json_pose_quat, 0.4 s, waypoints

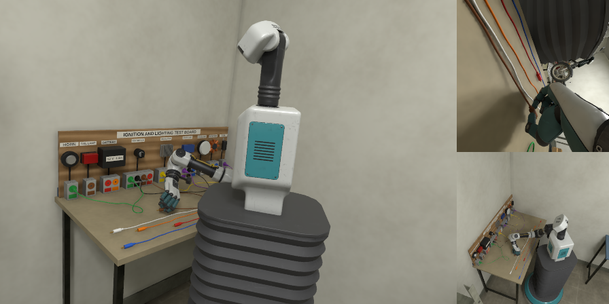R 374 -215 14, 41 43 -81, -72 69 0, 2, tips 18 34 106, 19 58 108, 7 44 68, -10 40 60, -21 40 55. Base. Camera -4 868 555, 12 -97 -22, -98 -15 12
{"arm": {"position": [0.374, -0.215, 0.014], "rotation": [0.286, -0.371, 0.875, 0.122], "gripper": 0.002, "thumb": [0.018, 0.034, 0.106], "index": [0.019, 0.058, 0.108], "middle": [0.007, 0.044, 0.068], "ring": [-0.010, 0.040, 0.060], "little": [-0.021, 0.040, 0.055]}, "base": [0.000, 0.000, 0.000]}

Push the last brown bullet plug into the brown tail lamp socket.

{"arm": {"position": [0.435, -0.216, 0.048], "rotation": [0.300, -0.245, 0.918, 0.081], "gripper": 0.001, "thumb": [0.018, 0.039, 0.104], "index": [0.019, 0.053, 0.105], "middle": [0.007, 0.044, 0.064], "ring": [-0.010, 0.041, 0.058], "little": [-0.021, 0.041, 0.052]}}
